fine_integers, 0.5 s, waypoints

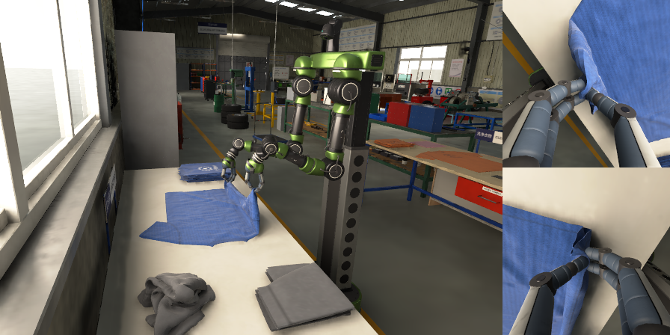R 498 -315 71, 0 0 -100, -94 -34 0, 0, tips 0 -5 140, 12 7 144, -12 7 144. L 484 156 184, -1 1 -100, 85 -53 -1, 0, tips 0 4 146, 12 -11 145, -12 -8 148. Base. Camera 971 1612 746, -29 -91 -28, -95 30 3
49761,-31461,7132,-25694,18043,5,0,0,-480,14049,1152,679,14411,-1151,688,14404,48407,15582,18427,-27340,-15201,22,0,0,436,14587,1151,-1073,14496,-1151,-762,14828,0,0,0

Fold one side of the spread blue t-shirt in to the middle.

50968,-31546,7028,-25685,18045,2,0,0,1433,12902,1152,-1107,13511,-1152,-1093,13508,53775,15513,18427,-26563,-15052,2089,0,0,-1229,13711,1151,-377,14196,-1152,942,14034,-4,5,-2
